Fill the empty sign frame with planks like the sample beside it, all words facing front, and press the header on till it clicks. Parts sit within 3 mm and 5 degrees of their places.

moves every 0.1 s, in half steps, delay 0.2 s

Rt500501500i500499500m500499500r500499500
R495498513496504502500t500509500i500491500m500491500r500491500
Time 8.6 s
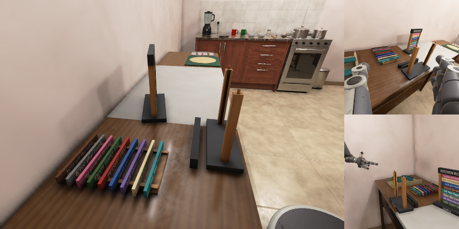C530 R575536293434524571571489570152t500408676i530590678m500590678r470590678e659438285

R488494533491512504500t500512500i500488500m500488500r500488500
R479488559484522504500t500511499i500489499m500489499r500489499
R475484578479528507500t500508499i500490499m500490499r500490499
R471484591475534508500t500507500i500489500m500489500r500489500
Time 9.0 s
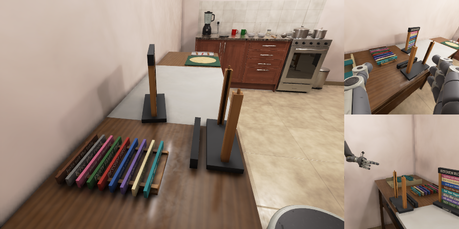C530 R572534301440527575577495563135t500419676i530578678m500578678r470578678e656436288

R470482598472538512500t500506500i500488500m500488500r500488500
R473482599471538514500t500507500i500488500m500488500r500488500
R480482600471540514500t500508499i500488500m500488500r500488500
R485484598470540517500t500508499i500488500m500488500r500488500
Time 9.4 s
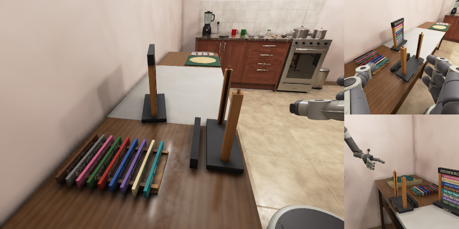C530 R566531322459539583591513539114t500427676i530564678m500564678r470564678e650430300

R487486592471540519500t500509500i500488500m500488500r500488500
R492488588472540521500t500510500i500488500m500488500r500488500
R496488582474540522500t500511500i500488500m500488500r500488500
R499490579475542524500t500511500i500488500m500488500r500488500
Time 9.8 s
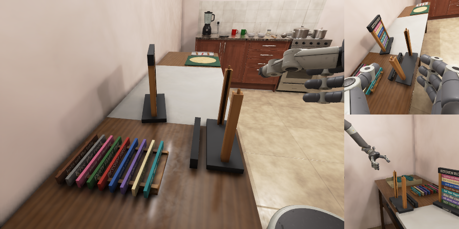C530 R564528343479553582595532504089t500436676i530549678m500549678r470549678e648426312

R500492572476542525500t500511500i500488500m500488500r500488500
R503494568477540527500t500511500i500488500m500488500r500488500
R503494564479540526500t500512500i500488500m500488500r500488500
R504494559479540526500t500512500i500488500m500488500r500488500
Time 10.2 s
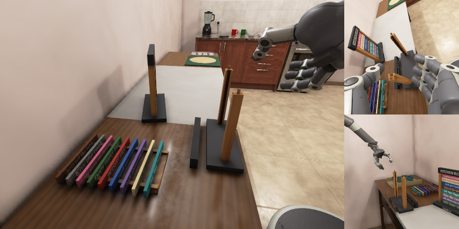C530 R564527359493565575582547467062t500449676i530534678m500534678r470534678e648423322

R501496554479540528500t500512500i500488500m500488500r500488500
R502498551479540528500t500512500i500489500m500489500r500489500
R503498549481542528500t500512500i500495500m500495500r500495500
R502498545482542529500t500513500i500496500m500496500r500496500
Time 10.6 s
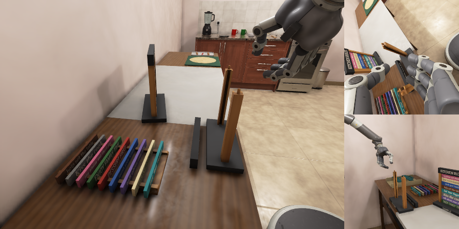C530 R565526371500576565555554437034t500463676i530520678m500520678r470520678e649421329

R500500541482540529500t500513500
R499500539482540529500t500506500i500499500m500499500r500499500
R499500538485542530500t500508497i500495498m500495498r500495498
R497500534485542530500t500505500i500500499m500500499r500500499
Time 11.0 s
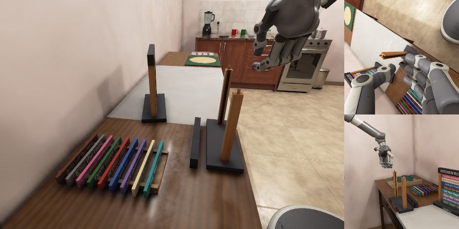C530 R565527381501584554519553417017t500476676i530517678m500517678r470517678e650420334

R494500533485542530500t500507498i500497499m500497499r500497499
R494500533484540529500t500513495i500494498m500494498r500494498
R492500532484540529500t500499501i500502501m500502501r500502501e506498508
R491498530485542530500t500497502
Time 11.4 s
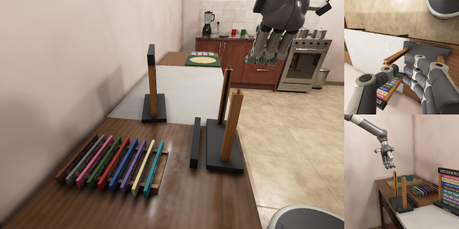C530 R564527388497590544479542412005t500484674i530513677m500513677r470513677e651419338

R490498528485542530500
R489498531487542530500
R488498529487542530500
R488496527485542530500
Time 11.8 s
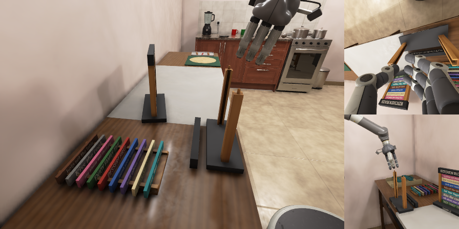C530 R561527395489593535443523421011t500482675i530516678m500516678r470516678e652419340

R486494528485542530500
R487494530484540529500
R484494529484540529500
R484492529485542530500
